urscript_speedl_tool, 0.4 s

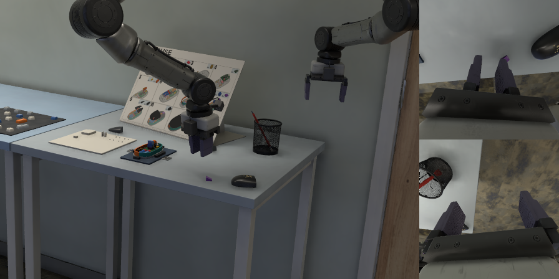R 371 344 1792, 1 100 0, 100 -1 -8, 94. L 7 467 1561, 10 99 12, 74 0 -67, 26. Base. Camera 542, 2 27 96, 100 -6 0

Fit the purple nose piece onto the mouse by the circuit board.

speedl(in_tool([0.000, 0.000, 0.000, 0.00, 0.00, 0.00]), a=5) # right
rq_move(0) # right
speedl(in_tool([-0.001, 0.098, 0.006, -0.26, 0.07, 1.46]), a=5) # left
rq_move(185) # left
set_base([0.000, 0.000, 0.000])
